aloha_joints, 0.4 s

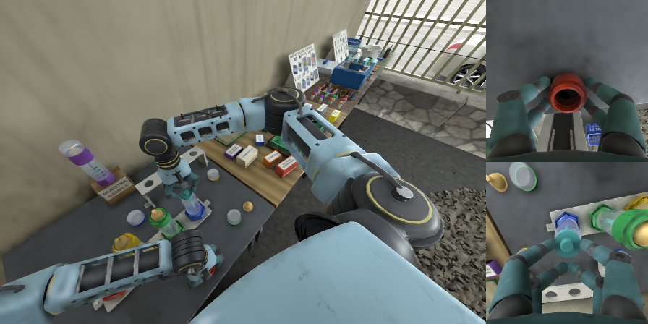R joints 89 30 -95 98 89 -85 -22, 461 -78 162, -1 0 -100, 0 100 0, 32, tips 19 -23 131, 19 25 131, -19 7 126, -19 -5 125. L joints 71 14 -110 116 -119 78 21, 254 -12 21, 0 0 -100, 2 -100 0, 48, tips 19 32 131, 19 -32 131, -19 -32 131, -19 32 131. Torso joints 713. Base. Camera 114 -50 630, 51 -41 -76, -63 -78 0
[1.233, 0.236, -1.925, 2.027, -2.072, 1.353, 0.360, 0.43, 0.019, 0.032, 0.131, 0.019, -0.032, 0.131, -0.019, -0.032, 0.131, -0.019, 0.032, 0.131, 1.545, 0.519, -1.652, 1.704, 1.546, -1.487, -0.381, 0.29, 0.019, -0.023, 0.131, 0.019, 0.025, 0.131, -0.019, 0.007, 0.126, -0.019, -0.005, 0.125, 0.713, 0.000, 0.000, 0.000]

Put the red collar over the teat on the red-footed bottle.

[1.234, 0.237, -1.924, 2.028, -2.071, 1.354, 0.360, 0.44, 0.019, 0.032, 0.131, 0.019, -0.032, 0.131, -0.019, -0.032, 0.131, -0.019, 0.033, 0.131, 1.534, 0.517, -1.659, 1.701, 1.534, -1.474, -0.382, 0.15, 0.019, -0.005, 0.125, 0.019, -0.004, 0.119, -0.019, -0.001, 0.121, -0.019, 0.003, 0.121, 0.713, 0.000, 0.000, 0.000]
